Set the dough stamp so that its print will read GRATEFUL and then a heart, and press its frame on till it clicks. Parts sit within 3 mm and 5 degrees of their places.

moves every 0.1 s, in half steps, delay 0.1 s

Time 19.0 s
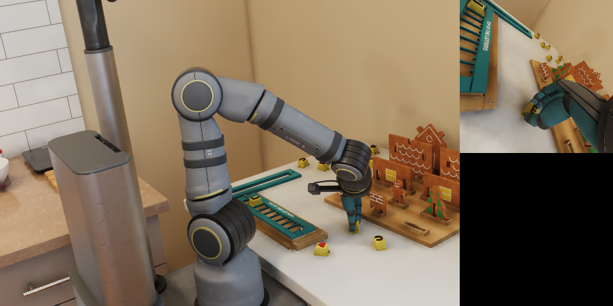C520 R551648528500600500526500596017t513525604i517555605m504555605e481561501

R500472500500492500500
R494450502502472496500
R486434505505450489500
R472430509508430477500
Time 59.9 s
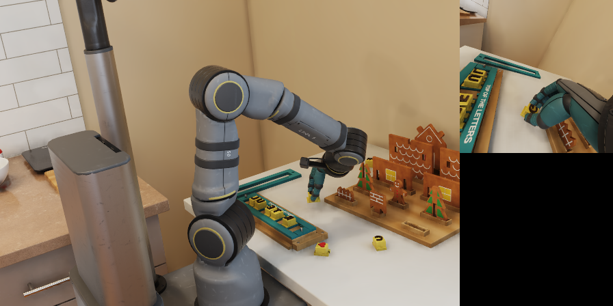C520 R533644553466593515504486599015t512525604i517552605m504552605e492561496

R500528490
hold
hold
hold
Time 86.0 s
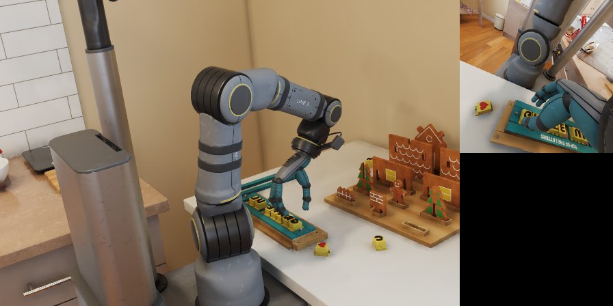C520 R523635522507598482401505489033t513517605i518562606m504562606e494562484

R552516400537586504500e482532376
R545526415528572505500e479524422
R532536441517550503500e485512461
R519534467508528501500e495506486
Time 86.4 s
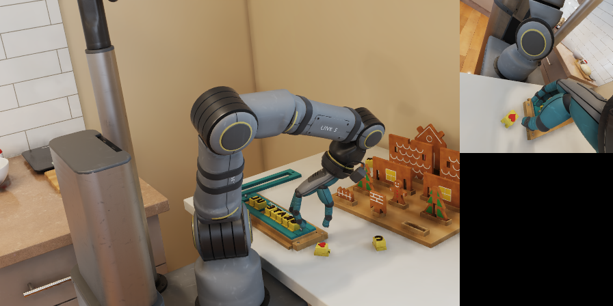C520 R530638509500600499405500530033t513517605i518562606m504562606e492566468

R510524486503514500500e499500498
hold
hold
hold
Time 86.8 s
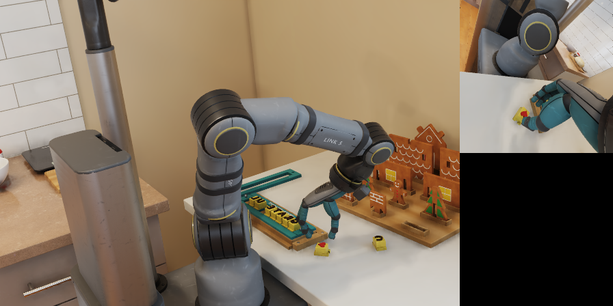C520 R531641507500600500407500536033t513517605i518562606m504562606e492566468

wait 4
R500514500
R500526500
R500536500
R502536499t500503500i500496500m500497500
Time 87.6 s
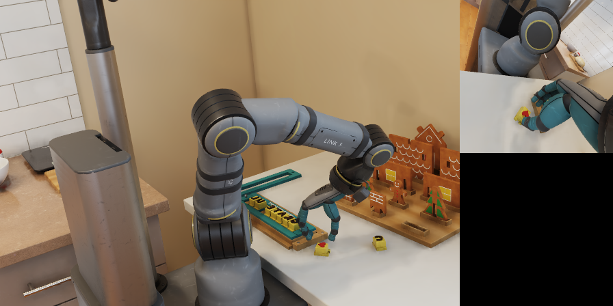C520 R531643507500600500407500536033t513517605i518562606m504562606e493566469

R502528499t500505500i500494500m500494500
R500520500t500505500i500494500
Rt500505500i500494500m500494500
R501506502t500505500m500495500
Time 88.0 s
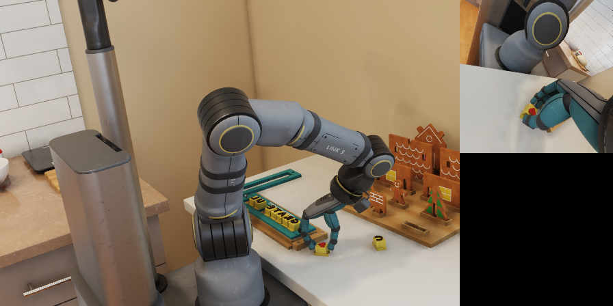C520 R531648507500600500407500536024t513521605i518557606m504557606e494566469

Rt500501500i500498500m500499500
Rt500508498i500494498m500498499
Rt501515495i499490496m500496497
Rt502520493i499487495m500494497
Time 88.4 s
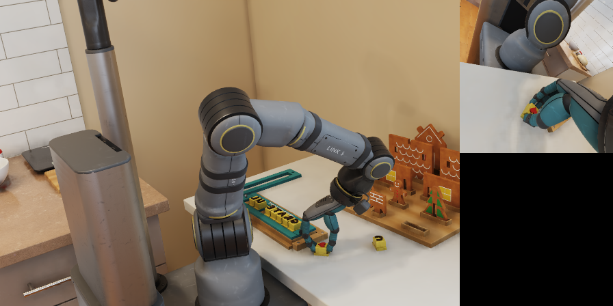C520 R531648507500600500407500536019t513523605i518554605m504555605e495566469

R502498499e496498505
R502486499t502519493i499486495m500493498e491498504
R501472502500498497500e483498497
R494444509503492490500
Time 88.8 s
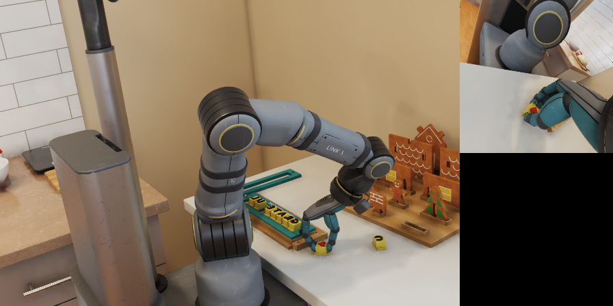C520 R531648507500600500407500536017t513524604i517553605m504554605e494566470

R487422519508484480500
R471412542515474462500
R455414565522464451500
R442434592525454456500
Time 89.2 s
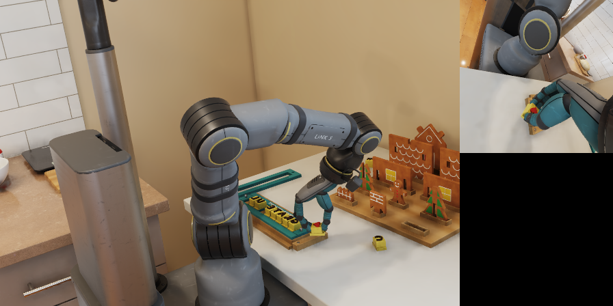C520 R528635513515599507404513525017t513524604i517553605m503554605e486570460

R433454613524446468500
R428476628521440485500e568508496
R425488638513436498500e592486538
R425496640505434507500e599466582
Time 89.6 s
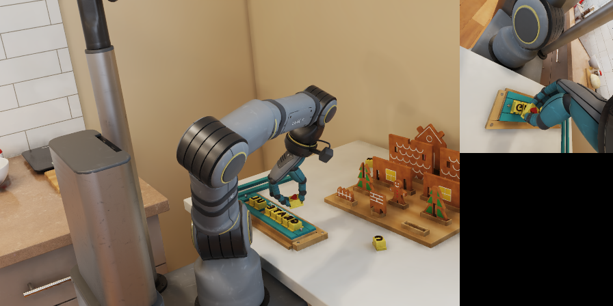C520 R517629531523594524403524499017t513524604i517553605m503554605e491573457

R425500640495436511500e577448631
R433504627481446515500e536440667
R443506611471456518500e483442695
R453508596463466516500e424456719
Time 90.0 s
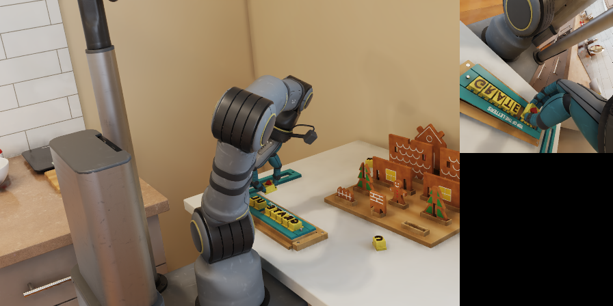C520 R507629548511596524406518471017t513524604i517553605m503554605e500567471

R457514591463470514500e379484731
R457526591465472510500t501519494e370518725
R466538573474478508500
R479544547
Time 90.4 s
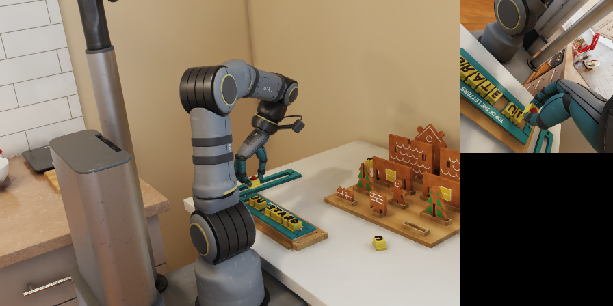C520 R500631561502600505411504454017t513524604i517553605m503554605e486562505

R492536520492494503500
hold
hold
hold
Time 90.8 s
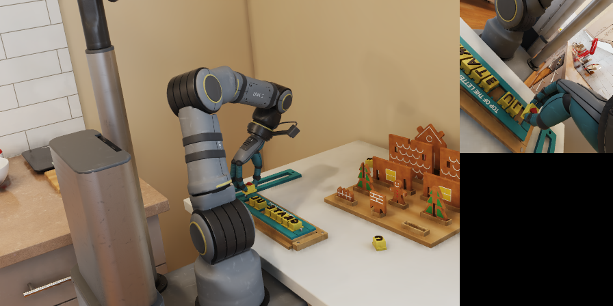C520 R497637565500600500413500450017t513524604i517553605m504554605e478566519

R502500499
R502500499
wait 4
R503508498
R503516498
R503524498
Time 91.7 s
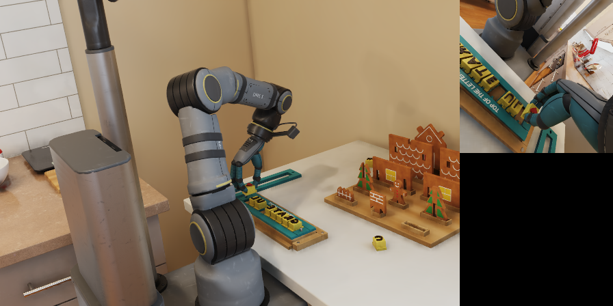C520 R497638565500600500413500450017t513524604i517553605m504554605e478566520

R502524499
R502522499
R502518499
R502516499
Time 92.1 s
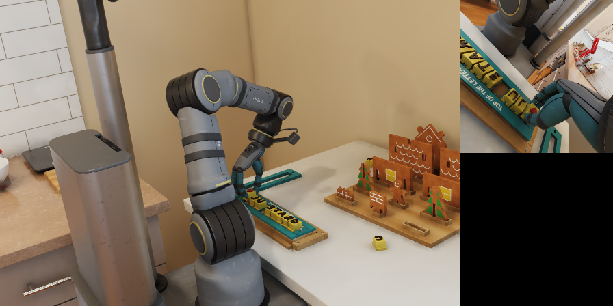C520 R497641565500600500413500450017t513524604i517553605m503554605e477567521

R503514498
R503510498t500520493i501487496m500494498
hold
R502502499
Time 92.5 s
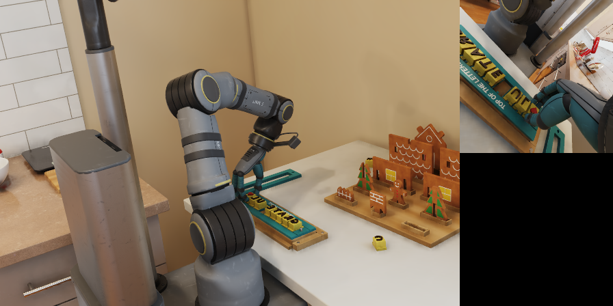C520 R498643565500600500413500450017t512524604i518553605m503554605e477568522

hold
hold
R502502499t501510497i499494498m500497499
R503504498t500501500i499500500m500499500
R503502498t500499500i500501500m500501500
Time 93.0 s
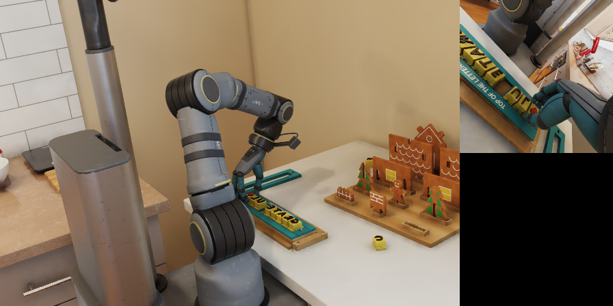C520 R498643565500600500413500450018t512524604i518553605m503554605e477568522

R503500498t500499500i501502500m500502500
R502496499t500498500i501502500m500502500
R502490499t500498500i500503500m500503500
R502480499t500494500i500506500m500506500
R504470502500504500500t501496500i499505500m500505500
